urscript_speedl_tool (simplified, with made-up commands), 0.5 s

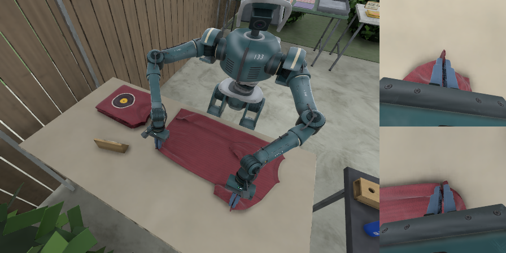R -155 821 545, -8 98 -18, -88 2 47, 6. L 200 793 236, -21 88 -42, -88 1 47, 4. Base. Camera 1661, 2 77 64, 100 -2 0

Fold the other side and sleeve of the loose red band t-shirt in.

right: speedl(in_tool([-0.009, 0.000, -0.016, 0.00, 0.06, 0.01]), a=5)
right: rq_move(238)
left: speedl(in_tool([-0.004, -0.003, -0.046, 0.00, 0.03, 0.00]), a=5)
left: rq_move(241)
set_base([0.000, 0.000, 0.000])
